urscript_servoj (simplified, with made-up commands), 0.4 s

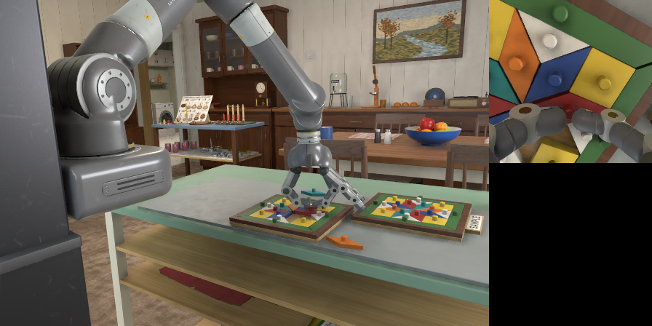R joints -9 44 -29 108 22 40 13, 568 -136 41, 1 -4 -100, 47 -88 4, 4, tips 0 -16 158, 30 126 155, 0 12 160, -30 123 158. Torso joints 737. Base. Camera -268 -619 357, 75 64 -19, 64 -77 -4
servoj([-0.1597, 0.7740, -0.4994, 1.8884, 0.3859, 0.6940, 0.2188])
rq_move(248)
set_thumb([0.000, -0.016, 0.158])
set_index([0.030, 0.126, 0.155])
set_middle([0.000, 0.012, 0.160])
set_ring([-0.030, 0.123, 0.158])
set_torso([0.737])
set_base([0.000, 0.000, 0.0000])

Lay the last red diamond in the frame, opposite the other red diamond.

servoj([-0.1557, 0.7793, -0.4957, 1.8860, 0.3899, 0.6898, 0.2171])
rq_move(241)
set_thumb([0.000, -0.019, 0.158])
set_index([0.030, 0.127, 0.155])
set_middle([0.000, 0.014, 0.160])
set_ring([-0.030, 0.124, 0.158])
set_base([0.000, 0.000, 0.0004])
